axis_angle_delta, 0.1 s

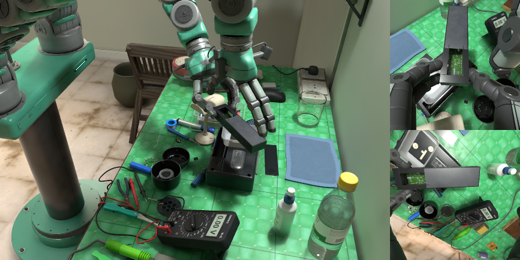R 779 -337 236, 8 -2 -100, 68 -73 7, 126, tips 0 -96 131, 12 95 133, -12 96 133. L 738 -245 177, 46 -53 -71, -74 -67 1, 34, tips 0 25 145, 12 -26 146, -12 -26 147. Camera 811 -951 657, -15 78 -61, 98 19 0

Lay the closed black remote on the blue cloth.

right position: -0.6 -4.5 2.0; rotation: -0.12 0.98 -0.16 0.4; thumb: 0.0 0.0 0.0; index: 0.0 0.0 0.0; middle: 0.0 0.0 0.0
left position: 0.9 0.5 -0.3; rotation: -0.92 -0.31 -0.25 0.1; gripper: 1.9; thumb: 0.0 -2.1 -0.8; index: 0.0 1.7 -0.5; middle: 0.0 1.8 -0.5
